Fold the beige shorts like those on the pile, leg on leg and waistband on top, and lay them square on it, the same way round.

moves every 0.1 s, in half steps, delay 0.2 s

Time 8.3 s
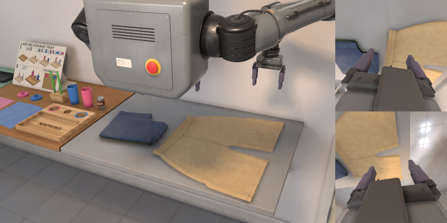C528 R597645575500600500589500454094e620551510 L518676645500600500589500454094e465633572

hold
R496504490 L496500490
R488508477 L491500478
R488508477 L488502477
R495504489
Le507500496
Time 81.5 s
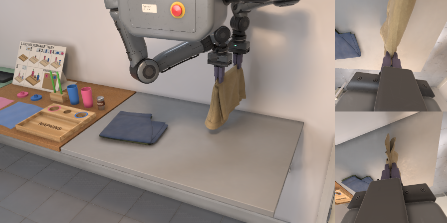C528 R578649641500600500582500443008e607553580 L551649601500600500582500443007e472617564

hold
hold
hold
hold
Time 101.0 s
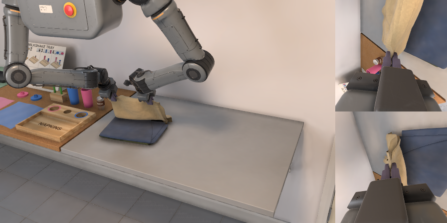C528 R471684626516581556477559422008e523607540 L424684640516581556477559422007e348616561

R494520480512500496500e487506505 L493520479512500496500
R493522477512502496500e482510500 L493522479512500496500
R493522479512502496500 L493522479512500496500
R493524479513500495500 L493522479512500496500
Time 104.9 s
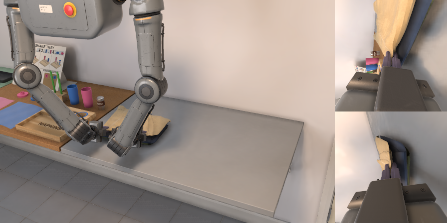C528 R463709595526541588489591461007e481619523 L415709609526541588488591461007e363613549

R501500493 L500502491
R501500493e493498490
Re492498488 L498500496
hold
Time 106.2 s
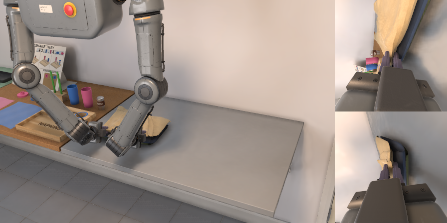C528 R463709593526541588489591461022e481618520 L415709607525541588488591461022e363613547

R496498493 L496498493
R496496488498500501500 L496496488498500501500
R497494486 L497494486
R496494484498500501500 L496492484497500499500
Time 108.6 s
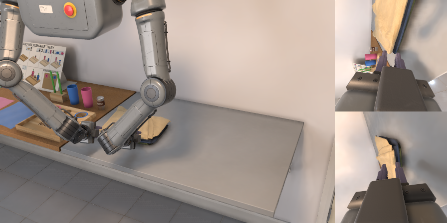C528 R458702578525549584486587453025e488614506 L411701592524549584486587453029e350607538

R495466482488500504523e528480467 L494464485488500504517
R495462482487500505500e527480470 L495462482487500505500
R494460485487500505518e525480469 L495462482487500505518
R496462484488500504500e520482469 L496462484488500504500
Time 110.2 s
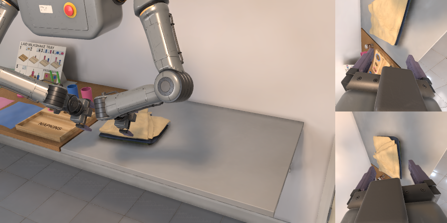C528 R455679567520571568480571432094e500603487 L408679581520571568480571432094e330594530

hold
hold
hold
hold
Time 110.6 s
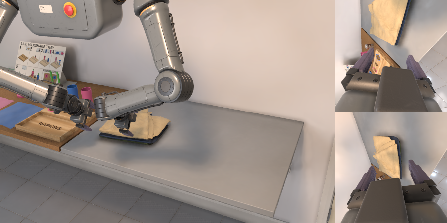C528 R455679567520570568480571432094e501603487 L408679581520571568480571432094e330594530

hold
hold
hold
hold
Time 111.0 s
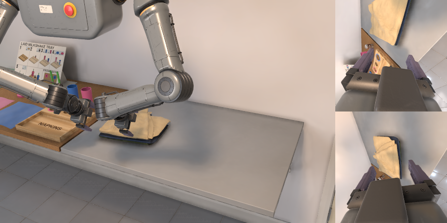C528 R455679567520570568480571432094e501603487 L408679581520571568480571432094e330594530

done
